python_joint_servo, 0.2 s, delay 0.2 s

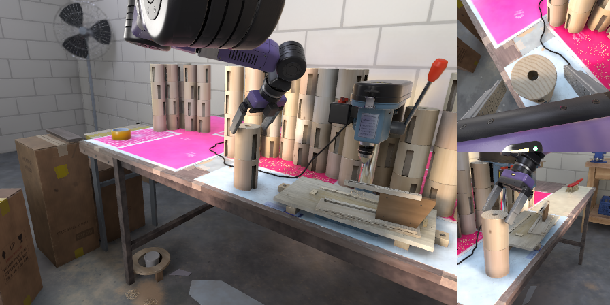R joints -95 92 102 114 129 96 -117, 621 481 179, -7 64 -77, 99 11 0, 110. Torso joints 381. Camera 199 -305 370, 39 87 -30, 92 -40 2
arm.servo_j([-1.663, 1.605, 1.776, 1.986, 2.248, 1.679, -2.037])
arm.gripper.move(0.110)
torso.move(0.381)

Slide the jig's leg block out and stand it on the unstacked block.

arm.servo_j([-1.661, 1.571, 1.616, 2.046, 2.215, 1.847, -1.991])
torso.move(0.382)
